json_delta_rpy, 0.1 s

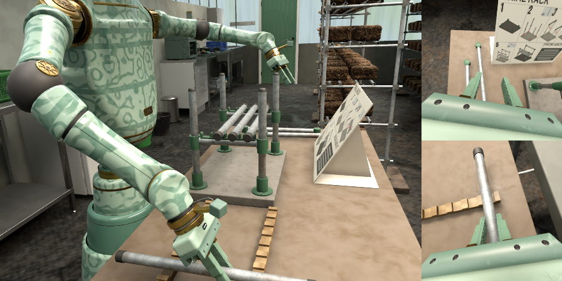R 515 -453 34, 54 1 -84, 0 -100 -1, 21. L 561 536 265, 56 -15 -81, -26 -97 0, 44. Base. Camera 662 -987 483, -28 91 -30, 96 28 -4

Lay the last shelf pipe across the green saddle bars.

{"right": {"position": {"x": -0.2, "y": 5.0, "z": 20.4}, "rotation": {"roll": 0.2, "pitch": -0.1, "yaw": 1.0}, "grip": 0.00}}
